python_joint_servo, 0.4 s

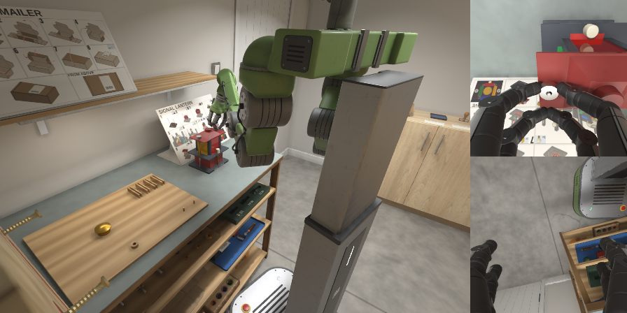R joints 72 -53 87 83 112 157 -51, 163 -464 89, 0 0 -100, 0 100 0, 126, tips 18 -74 147, 18 74 147, -18 74 147, -18 -74 147. L joints -28 20 65 32 121 131 80, 604 -32 185, 28 7 -96, -23 97 1, 16, tips 19 16 145, 18 -16 145, -18 -6 145, -18 3 145. Torso joints 733. Base. Camera -325 650 635, 66 -58 -48, -65 -76 3
right.servo_j([1.265, -0.931, 1.517, 1.442, 1.953, 2.742, -0.883])
right.gripper.move(0.126)
right.move_thumb(0.018, -0.074, 0.147)
right.move_index(0.018, 0.074, 0.147)
right.move_middle(-0.018, 0.074, 0.147)
right.move_ring(-0.018, -0.074, 0.147)
left.servo_j([-0.494, 0.346, 1.130, 0.560, 2.111, 2.288, 1.392])
left.gripper.move(0.016)
left.move_thumb(0.019, 0.016, 0.145)
left.move_index(0.018, -0.016, 0.145)
left.move_middle(-0.018, -0.006, 0.145)
left.move_ring(-0.018, 0.003, 0.145)
torso.move(0.733)
base.move(0.000, 0.000, 0.000)

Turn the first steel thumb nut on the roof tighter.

right.servo_j([1.263, -0.930, 1.516, 1.442, 1.952, 2.742, -0.881])
left.servo_j([-0.494, 0.349, 1.126, 0.558, 2.111, 2.287, 1.392])
left.gripper.move(0.001)
left.move_thumb(0.019, -0.006, 0.135)
left.move_index(0.022, 0.016, 0.127)
left.move_middle(-0.018, 0.025, 0.124)
left.move_ring(-0.018, -0.028, 0.124)
